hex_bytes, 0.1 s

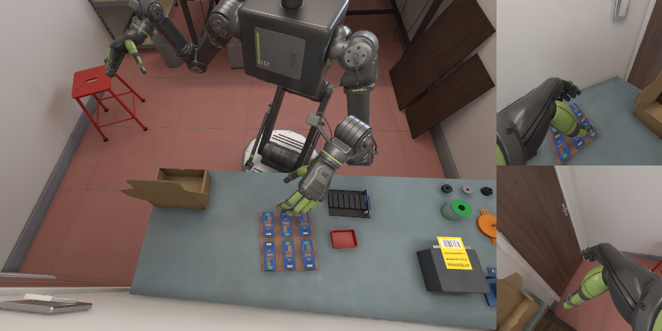R -465 532 660, 2 61 -79, -99 -9 -9, 96, tips 15 -12 123, 21 106 124, 4 106 125, -13 107 122, -28 104 102. L 51 593 222, -61 79 -1, 24 20 95, 72, tips 15 -4 124, 21 -91 126, 4 -92 125, -12 -90 122, -27 -91 109. Base. Camera 813, -7 88 46, 100 8 0

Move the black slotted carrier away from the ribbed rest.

8008008008008008000008008008008008008008008008008008008008008008006B18658157E574378959B8008167F9800800800800813800800800800800800800800800800
